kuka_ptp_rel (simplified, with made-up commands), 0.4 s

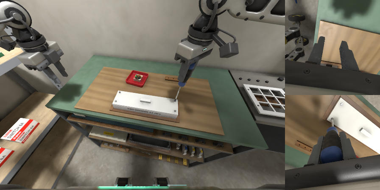R joints 107 42 -95 109 -76 92 31, 405 -152 209, 0 0 -100, -58 82 0, 29. L joints 113 63 -112 98 -80 87 112, 444 335 169, 0 0 -100, 98 -20 0, 32. Torso joints 462. Base. Head 0 50. Camera 117 0 450, 64 0 -77, 0 -100 0

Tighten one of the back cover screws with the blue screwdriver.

R: PTP_REL {A1 -2.06, A2 0.25, A3 2.73, A4 0.11, A5 -1.16, A6 1.75, A7 -47.23}
R: GRIP(0.0)
L: PTP_REL {A1 0.10, A2 -0.01, A3 0.05, A4 -0.01, A5 0.06, A6 0.13, A7 0.00}
SET_torso({t1 -0.9})
